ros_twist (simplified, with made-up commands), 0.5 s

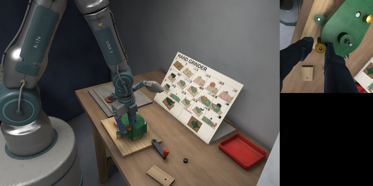R 365 -174 111, 14 -3 -99, 97 -21 14, 31. Base. Camera -213 -674 759, 66 52 -54, 62 -78 1

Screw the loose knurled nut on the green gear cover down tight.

twist: {linear: {x: -0.007, y: 0.022, z: 0.001}, angular: {x: -0.02, y: 0.01, z: 1.76}}
gripper: {position: 0.031}
cmd_vel: {linear: {x: 0.000, y: 0.000}, angular: {z: 0.000}}
